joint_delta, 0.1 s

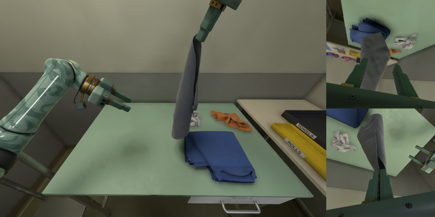R joints 132 23 -83 64 160 -124 53, 521 -109 1361, 20 31 -93, -67 74 10, 2. L joints 65 43 -35 102 130 -100 0, 506 143 1135, 13 -75 -65, 99 17 0, 51. Torso joints 340. Base. Head 0 38. Camera 152 0 1389, 79 0 -62, 0 -100 0

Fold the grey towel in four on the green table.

R513499473506491529577501 B500500500
